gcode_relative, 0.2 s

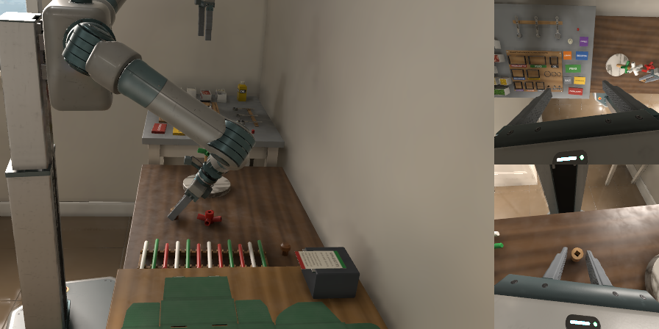R 324 -85 23, -52 25 -82, 45 89 0, 46. L 534 491 550, 0 0 -100, 0 -100 0, 128. Base. Camera 82 -1501 803, 30 87 -38, 95 -30 8

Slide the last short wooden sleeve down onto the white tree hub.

T1 G91 G1 X-0.2 Y0.1 Z-1.1 A0.3 B0.0 C0.0 S6.1
